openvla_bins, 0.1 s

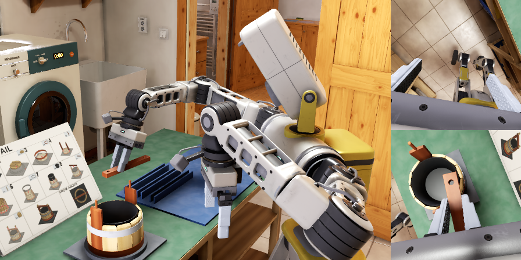R -233 110 1396, -30 95 2, -75 -25 61, 21. L 42 175 944, -2 94 34, -19 -34 92, 110. Base. Camera 1638, 2 -94 -34

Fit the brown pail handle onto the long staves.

122 130 110 129 119 124 0 128 128 128 128 128 128 255 128 128 128
